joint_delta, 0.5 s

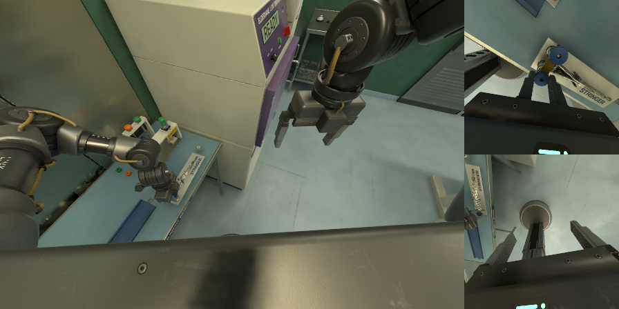R joints 128 32 -89 141 -76 36 -156, 340 -184 1337, 0 0 -100, 0 -100 0, 110. L joints 79 34 -121 120 -61 -26 -102, 364 240 954, 0 0 -100, 100 -8 0, 27. Torso joints 940. Camera 121 -4 1624, 55 -3 -83, -6 -100 0

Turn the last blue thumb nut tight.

L501500501501499501506515
